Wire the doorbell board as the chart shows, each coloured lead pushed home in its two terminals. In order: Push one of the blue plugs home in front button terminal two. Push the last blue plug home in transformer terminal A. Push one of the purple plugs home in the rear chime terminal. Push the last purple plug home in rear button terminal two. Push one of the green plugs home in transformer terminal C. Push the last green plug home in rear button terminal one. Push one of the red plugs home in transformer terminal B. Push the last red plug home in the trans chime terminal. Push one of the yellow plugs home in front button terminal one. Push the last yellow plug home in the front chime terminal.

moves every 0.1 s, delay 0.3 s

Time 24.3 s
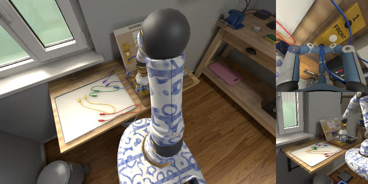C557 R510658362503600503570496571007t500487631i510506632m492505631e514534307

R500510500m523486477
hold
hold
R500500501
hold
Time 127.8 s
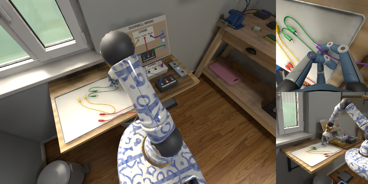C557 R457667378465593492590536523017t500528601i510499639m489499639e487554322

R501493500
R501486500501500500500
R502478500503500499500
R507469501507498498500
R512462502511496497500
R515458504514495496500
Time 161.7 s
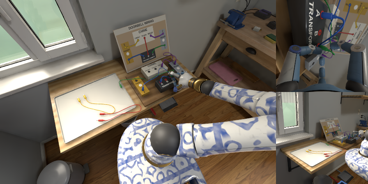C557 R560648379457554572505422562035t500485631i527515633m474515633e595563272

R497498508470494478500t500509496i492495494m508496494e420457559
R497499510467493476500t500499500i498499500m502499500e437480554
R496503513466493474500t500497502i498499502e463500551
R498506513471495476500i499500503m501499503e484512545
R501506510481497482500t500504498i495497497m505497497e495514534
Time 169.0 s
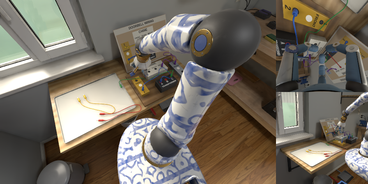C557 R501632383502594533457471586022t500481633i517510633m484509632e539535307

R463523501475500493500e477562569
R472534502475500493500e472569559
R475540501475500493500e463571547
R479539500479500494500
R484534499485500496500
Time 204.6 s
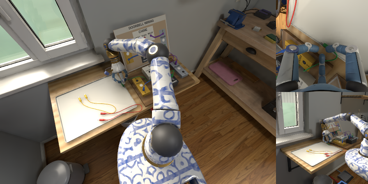C557 R475660378523588459466547582022t500480633i515510633m484510633e522584354

R495504513t500501500
R497503507
hold
hold
hold
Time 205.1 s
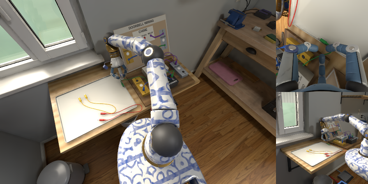C557 R473658384519587455468549581023t500481633i517510633m483510633e516590355

R500500500
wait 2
Rt500500504i492495502m508495502
hold
Rt500500504i491495502m509495502
Rt500500502i491495501m509495501
Rt500500502i494497502m506497502
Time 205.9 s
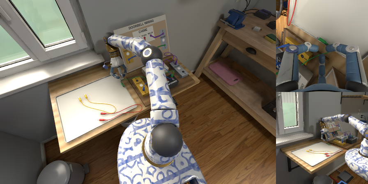C557 R473658384519587455468549581018t500481635i514508634m486508634e516590355

Ri497498503m503498503
Rt500499501i500500504m500500504
Rt500499501i501501504m499502504
Rt500499501i503502505m497502505
Rt500499501i504503505m496503505
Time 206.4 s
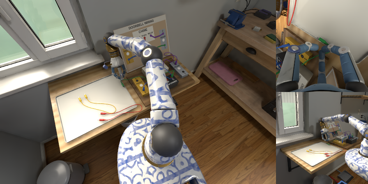C557 R473658384519587455468549581008t500480639i507504641m492504641e516590355

Rt500499502
Rt500496504m498501502
R500500500500500501500t500493506i501501501
R500500500500498502500t500493505
R500499499500496503500
R500499498501492505500
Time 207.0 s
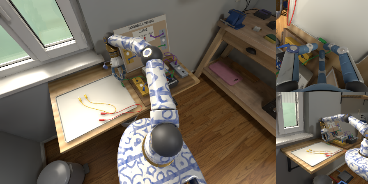C557 R473658385519587455468548581018t500476644i511506646m488507646e517590355

R500499497501488508500
R500498497501485509500
R500498497502484509500
R501499497502484509500
R501499497502484509500
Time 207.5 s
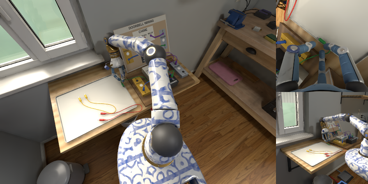C557 R473658384517590459452544576021t500472647i512507646m488507646e520588355

R500499497502484509500
R500498496502484508500e511491497
R500499496502484508500
R500499497503484508500
R500499497503483507500
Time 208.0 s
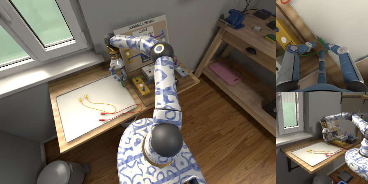C557 R473658382513594469423530556021t500472647i512507646m488507646e528584354

R501498496503483507500
R500499497503484507500
R501499497503483506500
R500499497503483505500
R500499496503483506500
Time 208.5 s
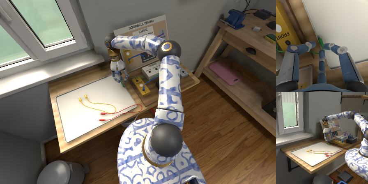C557 R473657381509597478406515530021t500472647i512507646m488507646e535581352

R500499496503483506500
R501499497503483505500
R500499497504483504500
R500499496504483504500
R500498496504483504500
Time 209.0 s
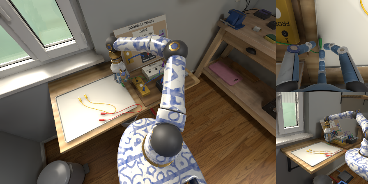C557 R473657379505599486400506502021t500472647i512507646m488507646e539580351

R501499497504483504500
R500500497504483504500
R500501497504484503500
R500506497504487502500
R500512498503491501500
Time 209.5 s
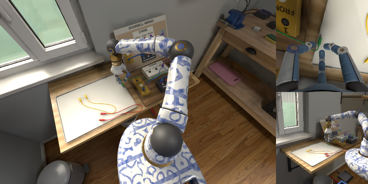C557 R473657378501600496406500467021t500472647i512507646m488507646e545579350

R500516499
R500518499500499500500
R500515500
R500511500
R500508500
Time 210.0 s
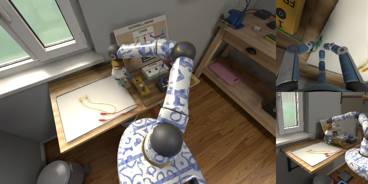C557 R473663377500600500411500454021t500472647i512507646m488507646e547582350

R500504500
R500501500
hold
hold
hold
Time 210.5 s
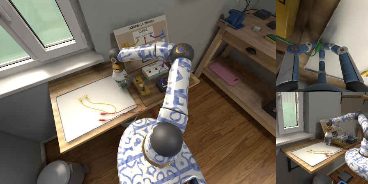C557 R473667377500600500411500454021t500472647i512507646m488507646e547583351

hold
R499500501
R497500502
hold
R499501500
R500501500
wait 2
